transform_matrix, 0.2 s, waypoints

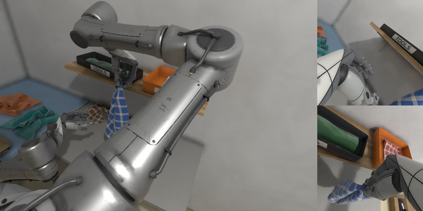R 573 -28 421, -21 0 -98, 89 -41 -19, 0, tips 17 44 135, 27 54 136, 6 52 136, -11 51 131. L 511 92 240, 87 -45 -21, -46 -89 0, 43, tips 14 -21 134, 25 -81 135, 7 -81 135, -12 -81 131. Base. Camera 62 -352 752, 78 25 -57, 38 -91 13
right matrix: 0.399 0.892 -0.213 0.573 0.912 -0.409 -0.002 -0.028 -0.089 -0.193 -0.977 0.421; gripper: 0.000; thumb: 0.017 0.044 0.135; index: 0.027 0.054 0.136; middle: 0.006 0.052 0.136; ring: -0.011 0.051 0.131
left matrix: 0.188 -0.463 0.866 0.511 -0.098 -0.886 -0.453 0.092 0.977 0.001 -0.212 0.240; gripper: 0.043; thumb: 0.014 -0.021 0.134; index: 0.025 -0.081 0.135; middle: 0.007 -0.081 0.135; ring: -0.012 -0.081 0.131
base: 0.000 0.000 0.000

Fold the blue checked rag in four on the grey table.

right matrix: 0.351 0.912 -0.210 0.574 0.933 -0.360 -0.002 -0.029 -0.077 -0.195 -0.978 0.421; thumb: 0.020 0.069 0.125; index: 0.022 0.042 0.131; middle: 0.006 0.044 0.132; ring: -0.011 0.052 0.131
left middle: 0.006 -0.080 0.135
